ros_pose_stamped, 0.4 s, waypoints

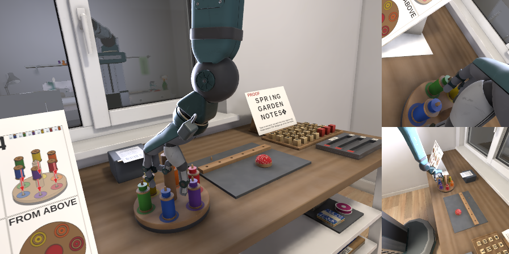R 495 302 95, 0 0 -100, 84 55 0, 41, tips 16 8 124, 15 85 126, 6 43 74. Base. Camera 97 427 323, 87 -42 -26, -45 -89 -9
pose: {position: {x: 0.4948, y: 0.3021, z: 0.0946}, orientation: {x: 0.476, y: 0.880, z: 0.001, w: 0.001}}
gripper: {position: 0.0414}
thumb: {thumb_x: 0.0155, thumb_y: 0.0080, thumb_z: 0.1244}
index: {index_x: 0.0154, index_y: 0.0855, index_z: 0.1258}
middle: {middle_x: 0.0063, middle_y: 0.0433, middle_z: 0.0742}
base: {forward: 0.0000, left: 0.0000, turn_left: 0.000}

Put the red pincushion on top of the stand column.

pose: {position: {x: 0.4837, y: 0.2346, z: 0.1170}, orientation: {x: 0.521, y: 0.853, z: 0.002, w: 0.001}}
gripper: {position: 0.0415}
thumb: {thumb_x: 0.0155, thumb_y: 0.0078, thumb_z: 0.1243}
index: {index_x: 0.0154, index_y: 0.0857, index_z: 0.1258}
middle: {middle_x: 0.0057, middle_y: 0.0432, middle_z: 0.0737}
